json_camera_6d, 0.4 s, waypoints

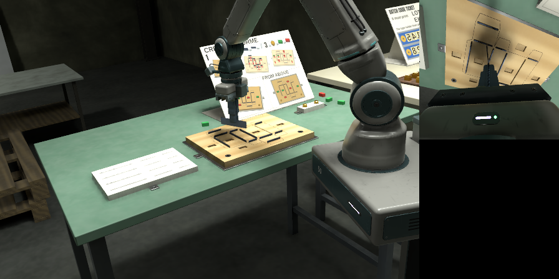R 77 -66 1279, 9 92 38, 61 -35 71, 1. Base. Camera 517, -10 -92 -38
{"arm": {"position": [0.077, -0.066, 1.279], "rotation": [-0.788, -0.172, 0.591, 0.610, -0.352, 0.710], "gripper": 0.001}, "base": [0.000, 0.000, 0.000]}

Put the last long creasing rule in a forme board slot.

{"arm": {"position": [0.159, -0.072, 1.312], "rotation": [-0.579, -0.262, 0.772, 0.810, -0.293, 0.508], "gripper": 0.000}, "base": [0.000, 0.000, 0.000]}
